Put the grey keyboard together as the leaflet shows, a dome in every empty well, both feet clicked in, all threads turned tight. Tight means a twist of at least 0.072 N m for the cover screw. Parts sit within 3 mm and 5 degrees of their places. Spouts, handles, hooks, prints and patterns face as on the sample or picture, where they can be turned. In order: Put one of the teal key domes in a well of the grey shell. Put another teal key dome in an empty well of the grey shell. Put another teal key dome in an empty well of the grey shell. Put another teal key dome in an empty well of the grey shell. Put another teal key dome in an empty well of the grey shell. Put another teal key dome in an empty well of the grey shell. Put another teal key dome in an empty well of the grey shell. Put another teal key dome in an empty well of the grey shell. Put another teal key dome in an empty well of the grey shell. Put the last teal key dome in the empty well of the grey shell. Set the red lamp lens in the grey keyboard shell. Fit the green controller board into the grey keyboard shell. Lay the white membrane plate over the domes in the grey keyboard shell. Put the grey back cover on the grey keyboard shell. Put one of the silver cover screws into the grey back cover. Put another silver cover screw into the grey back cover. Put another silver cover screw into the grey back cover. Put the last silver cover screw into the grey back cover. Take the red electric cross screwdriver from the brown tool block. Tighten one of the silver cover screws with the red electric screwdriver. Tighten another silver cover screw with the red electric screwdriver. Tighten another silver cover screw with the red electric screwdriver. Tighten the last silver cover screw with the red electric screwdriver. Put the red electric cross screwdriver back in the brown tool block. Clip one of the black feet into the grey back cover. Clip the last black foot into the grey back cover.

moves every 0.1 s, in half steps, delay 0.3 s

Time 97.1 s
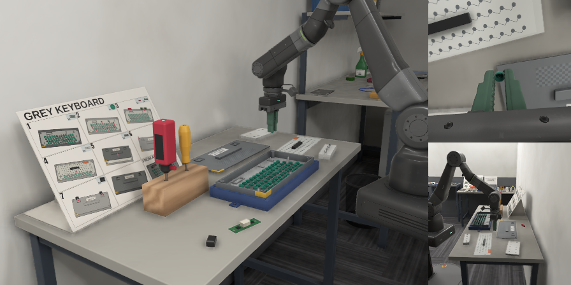C516 R552596600500600501434500424012e594476543

R505500390
R507500388
R507502388
R507504388
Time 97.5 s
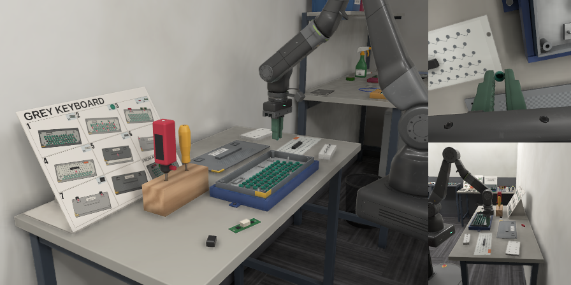C516 R553596576500600501434501425012e598470530

R505506390
R505506390
R505510390
R505514394
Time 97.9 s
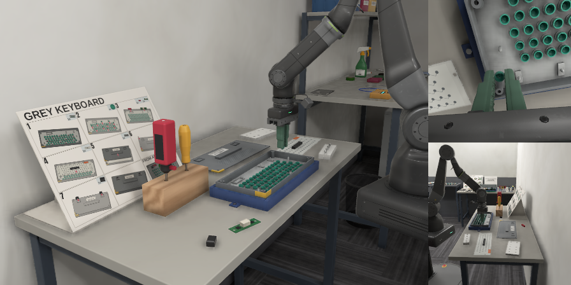C516 R554597552500600501434501425012e602466518

R503522416
R503526440
R502524470
R500516490
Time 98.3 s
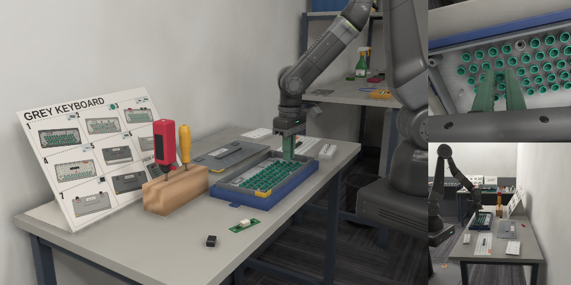C516 R555599529500600501434501425012e604465508

R500510500
R502508502
hold
hold
